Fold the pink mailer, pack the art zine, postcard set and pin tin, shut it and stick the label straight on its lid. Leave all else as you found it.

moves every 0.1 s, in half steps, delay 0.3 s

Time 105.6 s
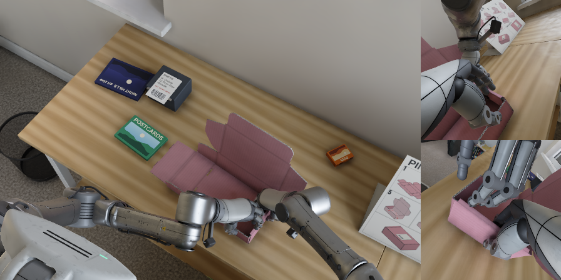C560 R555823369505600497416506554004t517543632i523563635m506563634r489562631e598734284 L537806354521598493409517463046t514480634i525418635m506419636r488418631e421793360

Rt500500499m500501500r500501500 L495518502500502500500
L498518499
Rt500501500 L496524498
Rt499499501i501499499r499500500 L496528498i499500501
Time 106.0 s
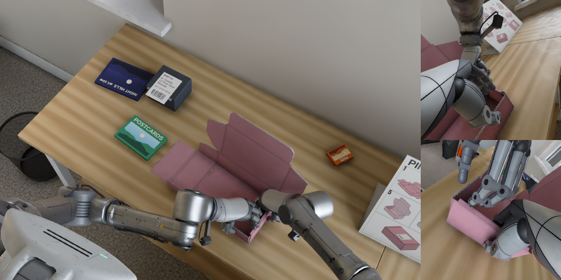C560 R555823369500600500418500557008t517541632i524564635m506564634r489563631e599735281 L536809355522597493408518466046t514480634i525418635m506419636r488418631e418793361

R498498499t500506499i500495499m500498500r499499500 L498528499i499501501
Rt501514495i499491497m500496498r499498499
Rt501514495 Li499502501
Rt501511497i500494498m500497499 L497526501
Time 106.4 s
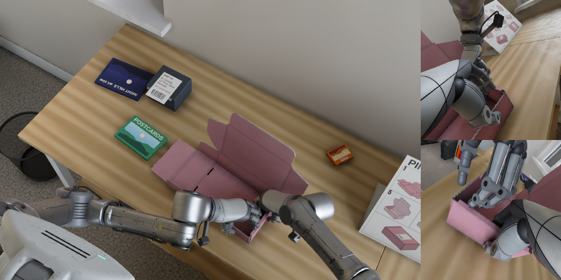C560 R555823369500600500418500557009t517539633i524564635m506565634r489564631e599736281 L536810355524597493408521466047t514480634i525417635m506419636r488418631e417793360

Rt500508498i500495499m500498500
Rt500507498i500496499r501500500
Rt500505499i499497499m500499500
R501500498t500502499i500498499
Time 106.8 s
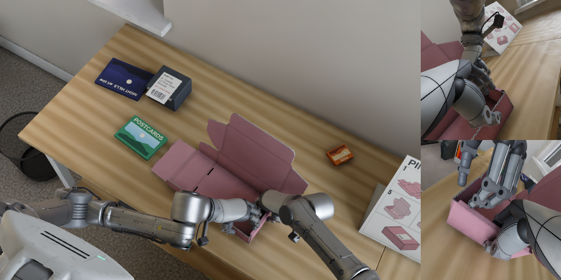C560 R555823369500600500418500557007t517541633i525563635m507564635r488563631e599736281 L535810355525597493408522466046t514480634i525418635m506419636r488418631e416793360

Rt500501500i500499500m499500500r500501500 Li498502502
Rt500499500i500499500
Ri500499500
Rt500499500m501500500
Rt499498501r500501500 L497526501
Ri500500499 L497512501i499502500
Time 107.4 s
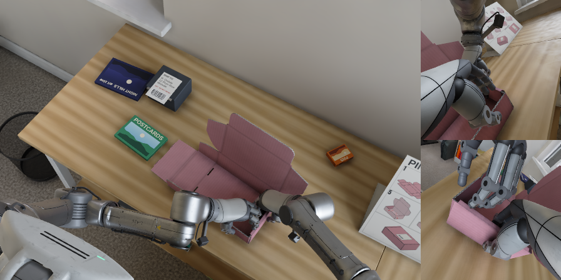C560 R555823369500600500418500557009t517539633i525564635m506565635r489565631e599736281 L535810355525596493408522467046t514480634i525418636m506419636r488418631e416793360

Rt500498501i500501500m500501500 L496500503
L498496504
Rt500499500 L497500501
L496508498
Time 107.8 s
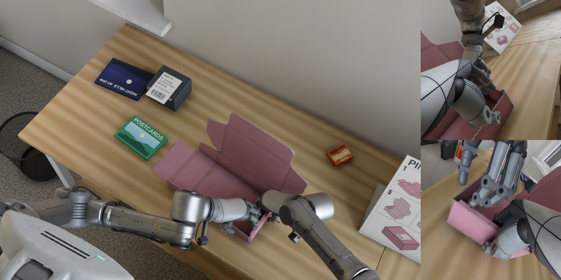C560 R555823369500600500418500557013t516537634i525566635m507566635r489566631e599736281 L535809356523597493408519466046t514480634i524418636m506419636r488418631e417793360

Rm499499500 L496516498
Ri500498500 L496524498i500501499
Rm500498500 L496530498
Rm500499500 Li500502500
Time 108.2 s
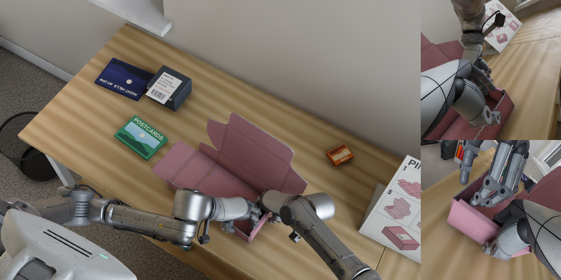C560 R555823369500600500418500557014t516536634i525566636m506566636r489566631e599735281 L535810356523597493408519466046t514480634i524418636m506419636r488418631e417793361

Ri499498499 L498526499
Li500503501
Li500503501
Li500504501
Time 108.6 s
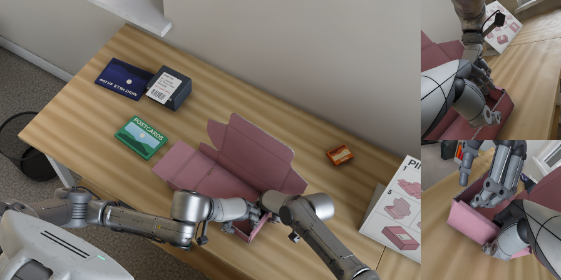C560 R555823369500600500418500557013t516536634i525565636m506565636r489566631e599736281 L535810356525597493408521466047t514480634i525417635m506419636r488418631e416793360

L496522498
L494508499
L494496499e510490516
Ri501499500 L496496498i499506500
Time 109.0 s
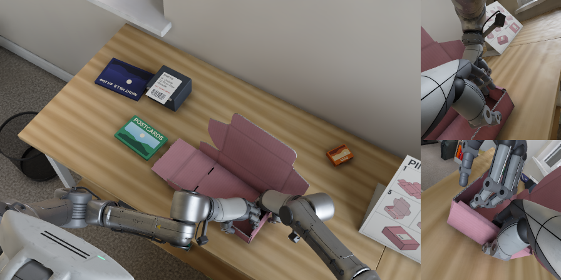C560 R555823369500600500418500557013t516536634i524565635m506565636r489566631e599736281 L535810356525597493408521466047t514480634i526417635m506419636r488418631e416793360

hold
L496506498i500499500
L496514498i500497500
R496498498m501500499 L496518500
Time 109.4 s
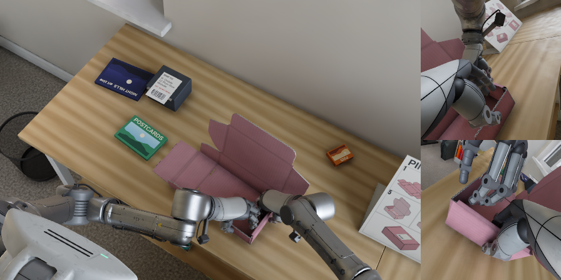C560 R555823369500600500418500557014t516535634i525565636m506565636r489566631e599735280 L535810356522597493408518466044t514480634i525422636m506419636r488418631e417793361

Ri499499499 L497514501
Rt500502499 L498508499
Rt501503499
hold
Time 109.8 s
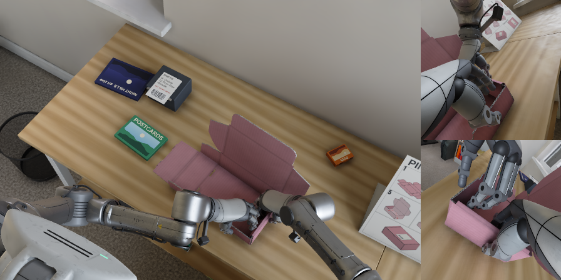C560 R555823369500600500418500557015t516534635i525565635m507566635r489566631e599735280 L534813356521598493408517466046t514480634i525419636m506419636r488418631e416793360

hold
R498498499503502504500m499499501 L498486499
R501498498507502508500t501504500 L498474499
R501498498508502511500 L498470499
R499498497506502510500i500498500 L498472499
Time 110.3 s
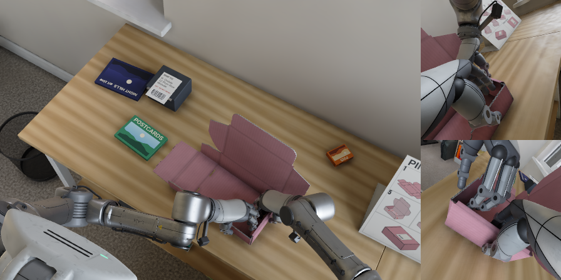C560 R555823369499600501418499557015t516535634i525566635m507566635r489566631e599736280 L534813356521598493408517466046t514480634i525419636m506419636r488418631e416793360

R499498497505502507500 L501482498
Rt501504499m500498499 L504490497
L507494495500502500500
L508494493
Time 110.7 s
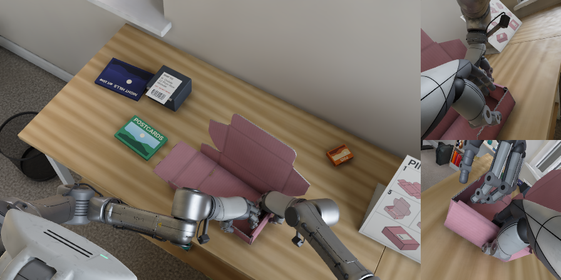C560 R555823369492600505419491558014t516536635i525566635m506566636r489566631e599738276 L535808356521597493408518466046t514480634i525419636m506419636r488418631e418792362

Rm500498499 L507496495500502500500
L504498497
hold
Rt500502499m501499499
